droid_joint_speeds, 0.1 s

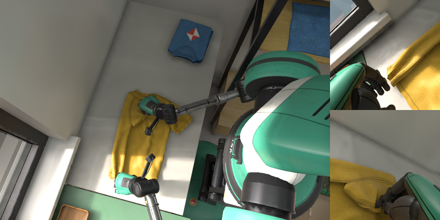R joints -2 18 -30 105 -24 -73 65, 425 -170 39, 9 -6 -99, 88 -45 11, 0, tips 13 54 121, 23 52 126, 2 48 124, -13 47 122, -28 49 109. L joints 31 49 -64 115 19 -69 65, 404 143 83, -9 0 -100, -100 1 9, 26, tips 15 -26 124, 21 -68 125, 4 -67 125, -13 -68 122, -28 -70 109. Torso joints 447. Base. Camera 247 195 1199, 8 -32 -94, -97 -24 0

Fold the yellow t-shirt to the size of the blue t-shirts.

[-0.18, 0.16, -0.09, 0.12, -0.25, 0.23, 0.10, 1.00, 0.000, 0.000, 0.000, 0.000, 0.000, 0.000, 0.000, 0.000, 0.000, 0.000, 0.000, 0.000, 0.000, 0.000, 0.000, 0.00, 0.00, 0.00, -0.01, 0.00, 0.00, 0.00, 0.72, 0.000, 0.000, 0.000, 0.000, 0.000, 0.000, 0.000, 0.000, 0.000, 0.000, 0.000, 0.000, 0.000, 0.000, 0.000, 0.000, 0.000, 0.000, 0.00]
